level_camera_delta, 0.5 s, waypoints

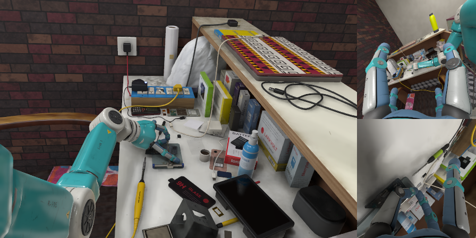R -7 501 722, 69 52 51, 54 -83 11, 0, tips 0 -5 121, 82 0 119, 0 5 123, -90 0 113. L -568 131 390, 97 7 22, 23 -31 -92, 126, tips 0 73 123, 73 0 123, 0 -73 123, -73 0 123. Camera 528, 3 51 86, 100 -7 0

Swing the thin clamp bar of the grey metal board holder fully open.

R502510497513501496500t500523480i502500499m500466465r507500505 L503500502500500500500
